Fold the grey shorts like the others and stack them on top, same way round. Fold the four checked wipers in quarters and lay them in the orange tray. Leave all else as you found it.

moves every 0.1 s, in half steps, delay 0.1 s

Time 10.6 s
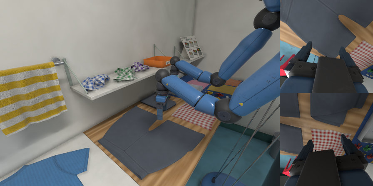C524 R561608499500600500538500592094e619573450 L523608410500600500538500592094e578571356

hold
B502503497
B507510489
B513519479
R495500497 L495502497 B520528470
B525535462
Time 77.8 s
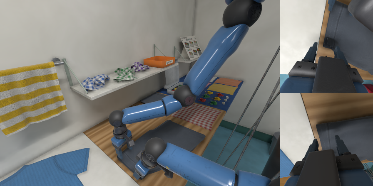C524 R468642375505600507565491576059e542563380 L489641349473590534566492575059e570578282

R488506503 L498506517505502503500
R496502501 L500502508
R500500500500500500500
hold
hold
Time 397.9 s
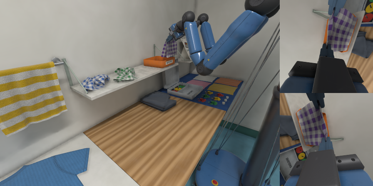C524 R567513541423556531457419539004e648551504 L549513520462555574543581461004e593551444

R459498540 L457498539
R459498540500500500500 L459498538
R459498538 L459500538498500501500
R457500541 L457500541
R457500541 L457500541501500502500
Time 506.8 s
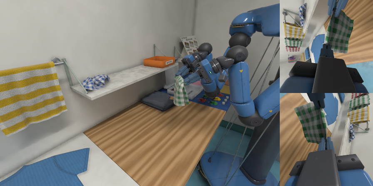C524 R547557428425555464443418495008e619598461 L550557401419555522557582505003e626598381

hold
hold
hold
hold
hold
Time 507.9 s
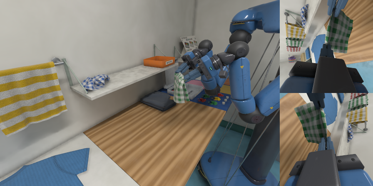C524 R547552428425555464443418495008e619593461 L550551401420555522557582505003e626593381

R501450502e491454496 L500450500e490454503
R500456500e496458499 L500456500e496458501
R500460500e500460500 L500460500e500460500
R500458500e500460500 L502458499e500460500
R500462500500500500495e502462501 L502462499e504462499
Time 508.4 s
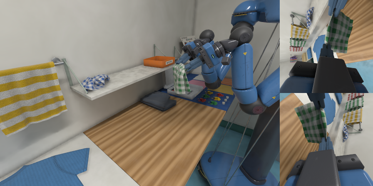C524 R547539428425555464443418495005e618581460 L550538401420555522557582505003e624581382

R502462499e502462501 L500462500e504462499
R502460501e502462501 L500460500e502460499
R501460502e502460501 L500460500e502460499
R500458500e500460500 L500458500e500460500
R500458500e500460500 L500458500e498460501
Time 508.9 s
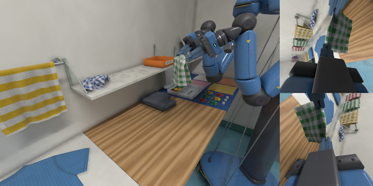C524 R547527428425555464443418495004e618570461 L550527401420555522557582505003e625569382

R500460500e500460500 L502460499e500460500
R500462500e502462501 L502462499e502462499
R502462499e502462501 L500462500e502462499
R502466499e507464504 L500466500e506464498
R500476500e512472505 L502476499e514472496
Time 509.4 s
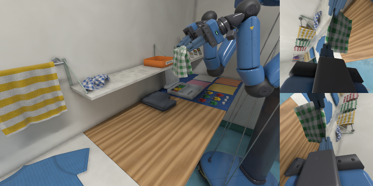C524 R547516428425555464443418495004e618558460 L550516401420555522557582505003e625558382

R500488500 L502488499
hold
hold
hold
hold
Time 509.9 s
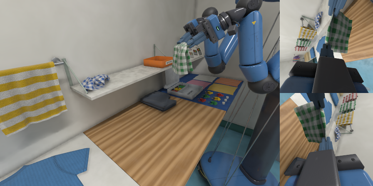C524 R547513428425555464443418495004e619555461 L550513401419555522557582505003e626555381

hold
B500500499
B501501494
B502501484
B503501472
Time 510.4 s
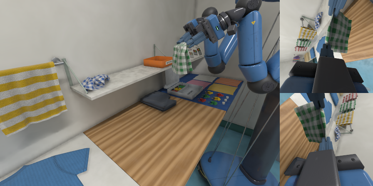C524 R547513429424555465443418495004e619555461 L550513402420555523557582505003e626555382

R499500502 B504501462
B506501454
B507501445
B507501438
B507502432
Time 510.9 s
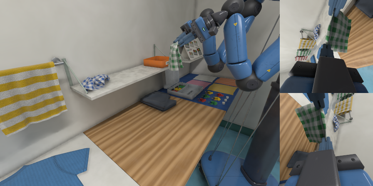C524 R547513449420555477443418504004e623555470 L545513423424555535557582496003e617555391

B508502428
B509502425
B509501424
B509501424
B509502426
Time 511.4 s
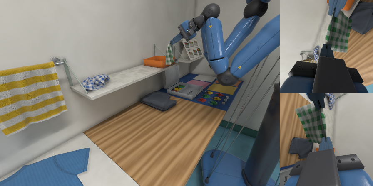C524 R554513486417555500446418520004e633555485 L544513461437555555554582480003e605555410

B508502429
B507501434
B507501441
B506502448
B505501456
